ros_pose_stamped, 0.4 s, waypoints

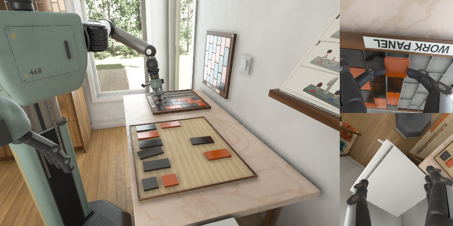R 469 -290 290, 0 0 -100, 0 100 0, 126, tips 0 -75 145, 23 74 147, 0 74 147, -23 74 147. L 115 648 42, 12 8 -99, -70 71 -3, 42, tips 0 31 130, 23 -101 130, 0 -29 131, -23 -102 129. Base. Camera 782 -355 520, -45 78 -44, 87 50 0
right_pose: {position: {x: 0.4688, y: -0.2900, z: 0.2899}, orientation: {x: 0.000, y: -1.000, z: 0.000, w: 0.001}}
right_gripper: {position: 0.1261}
right_thumb: {thumb_x: 0.0000, thumb_y: -0.0753, thumb_z: 0.1451}
right_index: {index_x: 0.0230, index_y: 0.0736, index_z: 0.1467}
right_middle: {middle_x: 0.0000, middle_y: 0.0736, middle_z: 0.1467}
right_ring: {ring_x: -0.0230, ring_y: 0.0736, ring_z: 0.1467}
left_pose: {position: {x: 0.1153, y: 0.6479, z: 0.0416}, orientation: {x: -0.378, y: 0.923, z: 0.014, w: 0.071}}
left_gripper: {position: 0.0421}
left_thumb: {thumb_x: 0.0000, thumb_y: 0.0308, thumb_z: 0.1298}
left_index: {index_x: 0.0230, index_y: -0.1015, index_z: 0.1301}
left_middle: {middle_x: 0.0000, middle_y: -0.0290, middle_z: 0.1311}
left_ring: {ring_x: -0.0230, ring_y: -0.1020, ring_z: 0.1295}
base: {forward: 0.0000, left: 0.0000, turn_left: 0.000}

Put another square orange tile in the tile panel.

right_pose: {position: {x: 0.4690, y: -0.2896, z: 0.2899}, orientation: {x: 0.000, y: -1.000, z: 0.000, w: 0.000}}
left_pose: {position: {x: 0.1148, y: 0.6483, z: 0.0224}, orientation: {x: -0.377, y: 0.923, z: 0.009, w: 0.071}}
left_gripper: {position: 0.0274}
left_thumb: {thumb_x: 0.0000, thumb_y: 0.0198, thumb_z: 0.1256}
left_index: {index_x: 0.0230, index_y: -0.1018, index_z: 0.1298}
left_middle: {middle_x: 0.0000, middle_y: -0.0120, middle_z: 0.1241}
left_ring: {ring_x: -0.0230, ring_y: -0.1022, ring_z: 0.1293}
base: {forward: 0.0001, left: -0.0001, turn_left: 0.000}
